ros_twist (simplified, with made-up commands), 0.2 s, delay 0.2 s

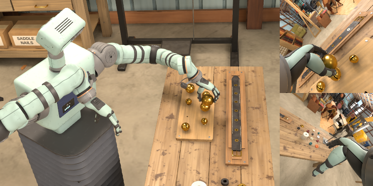R 438 -142 1178, 0 0 -100, 100 0 0, 81, tips 13 -10 103, 18 89 104, 3 90 105. L 482 427 905, -1 -1 -100, -88 -47 1, 51, tips 13 -8 104, 18 -71 105, 3 -71 105. Base. Camera 1243 -840 2123, -53 58 -61, 79 61 -11

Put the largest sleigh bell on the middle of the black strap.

right_twist: {linear: {x: 0.000, y: 0.000, z: 0.000}, angular: {x: 0.00, y: 0.00, z: 0.00}}
right_gripper: {position: 0.081}
right_thumb: {thumb_x: 0.000, thumb_y: 0.000, thumb_z: 0.000}
right_index: {index_x: 0.000, index_y: 0.000, index_z: 0.000}
right_middle: {middle_x: 0.000, middle_y: 0.000, middle_z: 0.000}
left_twist: {linear: {x: 0.143, y: 0.114, z: -0.040}, angular: {x: 0.00, y: 0.00, z: 0.00}}
left_gripper: {position: 0.036}
left_thumb: {thumb_x: 0.000, thumb_y: 0.000, thumb_z: 0.000}
left_index: {index_x: 0.000, index_y: 0.000, index_z: 0.000}
left_middle: {middle_x: 0.000, middle_y: 0.000, middle_z: 0.000}
cmd_vel: {linear: {x: 0.000, y: 0.000}, angular: {z: 0.00}}
